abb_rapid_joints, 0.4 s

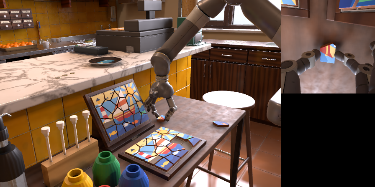R joints -14 42 3 97 -15 48 1, 615 159 27, 0 0 -100, 100 7 0, 32, tips 0 -30 175, 30 102 173, 0 25 177, -30 103 173. Torso joints 708. Base. Camera -15 1039 517, 62 -71 -33, -76 -65 -3
MoveAbsJ [-13.8,42.1,2.8,96.9,-15.3,47.9,1.3], vmax, fine, tool0;
g_MoveTo 31.7;
Set_thumb [0.0,-29.8,175.5];
Set_index [30.3,101.5,173.2];
Set_middle [0.0,25.2,177.2];
Set_ring [-30.3,102.7,172.9];
Set_torso [707.8];
Set_base [0.0,0.0,0.0];

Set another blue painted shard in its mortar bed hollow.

MoveAbsJ [-13.9,37.0,2.8,100.5,-15.4,48.6,1.3], vmax, fine, tool0;
g_MoveTo 17.2;
Set_thumb [0.0,-23.2,173.9];
Set_index [30.3,94.1,176.3];
Set_middle [0.0,15.8,174.7];
Set_ring [-30.3,98.0,175.3];
